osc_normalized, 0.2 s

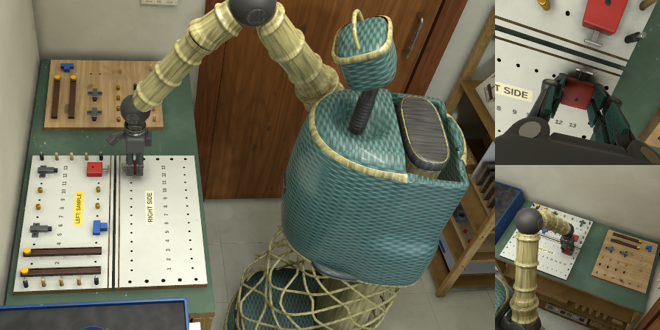R 655 -105 52, 1 0 -100, 15 -99 0, 47. Base. Camera 479 1203 1472, -9 -69 -72, -99 -1 14

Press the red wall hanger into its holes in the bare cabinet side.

[0.000, 0.001, -0.019, 0.000, 0.000, 0.000, 0.34, 0.000, 0.000, 0.000]
